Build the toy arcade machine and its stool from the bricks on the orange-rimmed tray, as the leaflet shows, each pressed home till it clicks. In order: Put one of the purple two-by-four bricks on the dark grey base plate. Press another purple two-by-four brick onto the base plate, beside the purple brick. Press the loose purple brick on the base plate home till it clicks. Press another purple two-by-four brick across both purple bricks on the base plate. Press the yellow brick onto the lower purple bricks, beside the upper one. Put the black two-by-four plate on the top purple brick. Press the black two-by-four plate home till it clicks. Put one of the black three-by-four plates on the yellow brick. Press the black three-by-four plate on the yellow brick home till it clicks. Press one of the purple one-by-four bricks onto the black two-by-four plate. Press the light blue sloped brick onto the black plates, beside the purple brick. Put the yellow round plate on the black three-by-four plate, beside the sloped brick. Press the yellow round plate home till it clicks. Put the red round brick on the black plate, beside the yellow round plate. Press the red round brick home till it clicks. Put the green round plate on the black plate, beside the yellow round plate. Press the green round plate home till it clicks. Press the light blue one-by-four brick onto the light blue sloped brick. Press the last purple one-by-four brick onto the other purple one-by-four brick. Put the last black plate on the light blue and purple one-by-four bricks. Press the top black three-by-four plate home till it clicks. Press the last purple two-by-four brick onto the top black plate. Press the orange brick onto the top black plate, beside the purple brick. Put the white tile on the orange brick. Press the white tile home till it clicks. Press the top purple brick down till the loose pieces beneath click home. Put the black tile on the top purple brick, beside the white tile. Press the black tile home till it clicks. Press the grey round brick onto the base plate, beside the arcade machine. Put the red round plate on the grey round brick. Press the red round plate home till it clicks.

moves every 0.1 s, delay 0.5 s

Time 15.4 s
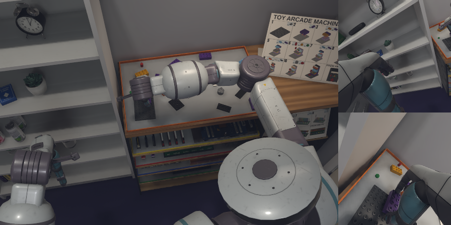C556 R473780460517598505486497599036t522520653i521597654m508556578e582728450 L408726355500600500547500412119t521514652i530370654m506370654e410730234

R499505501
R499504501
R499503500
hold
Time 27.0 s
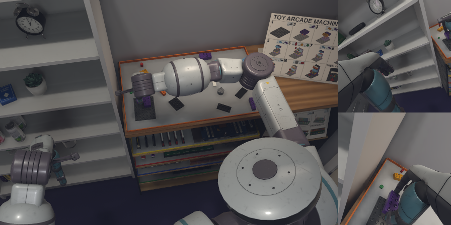C556 R465775459499600503487497599036t523520653i522597655m508556578e584724450 L407726355500600500547500412119t521514652i530370654m506370654e410730234

R500508500500499500500
R500512501
R500513501
R500511500
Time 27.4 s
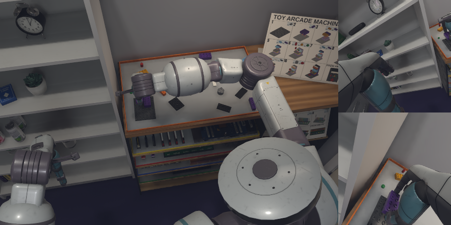C556 R465775459499600503486497599036t523520653i522597655m508556578e584725450 L407726355500600500547500412119t521514652i530370654m506370654e410730234

R500509499e499500500
R501507499e499500500
R501505500
R501504500
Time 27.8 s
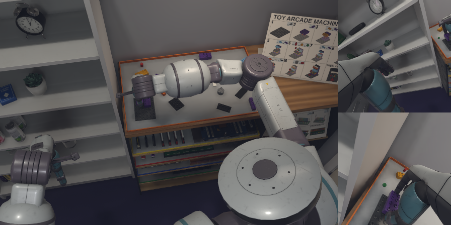C556 R465779459499600503485497599036t523520653i521597654m508556578e584727450 L407726355500600500547500412119t521514652i530370654m506370654e410730234

R500503501t501533492
R500503501
R501503501
R501504501
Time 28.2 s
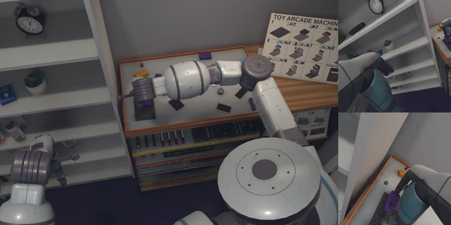C556 R465782459499600503485497599036t523520653i521597654m508556578e584728451 L407726355500600500547500412119t521514652i530370654m506370654e410730234

R501506501
R500508501
R500511500500500499500
R500513501
